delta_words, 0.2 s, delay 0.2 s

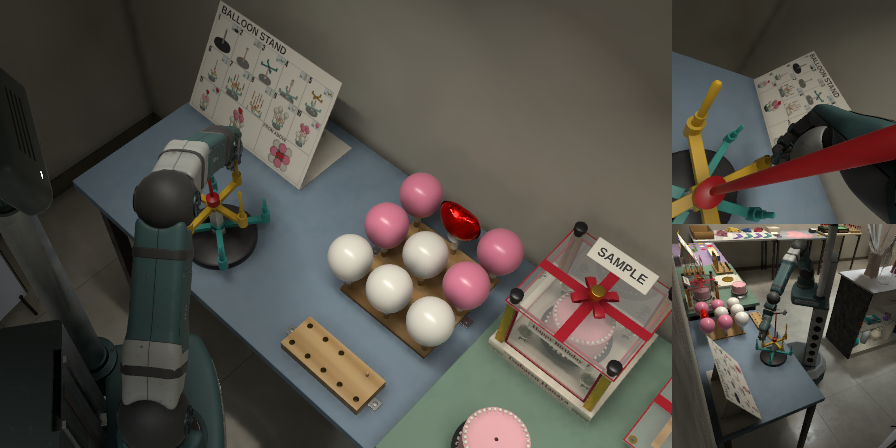R -223 1397 1157, 5 100 3, 3 -3 100, 0, tips 15 39 123, 21 50 124, 4 57 125. Base. Camera 1597, 1 82 58, 100 -1 0

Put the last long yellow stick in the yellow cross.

R left 1 down 17 tipaway 0t498514494i499493497m500489495 B500500500
